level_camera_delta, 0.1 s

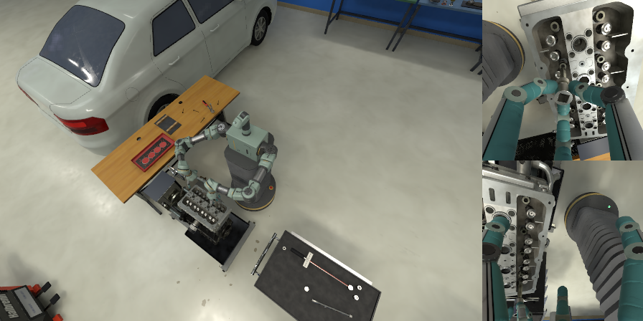R -494 1491 681, 14 99 6, 75 -15 65, 142, tips 0 -82 147, 71 41 147, -71 41 146. L -341 1507 509, -9 99 -14, -27 -16 -95, 17, tips 0 17 146, 15 -7 145, -14 -7 145. Base. Camera 2515, -7 87 49, 100 9 0

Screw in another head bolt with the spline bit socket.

R500500500i499500500m500500500 L499509500497513499485t501479488i484516488m514513491 B500500500
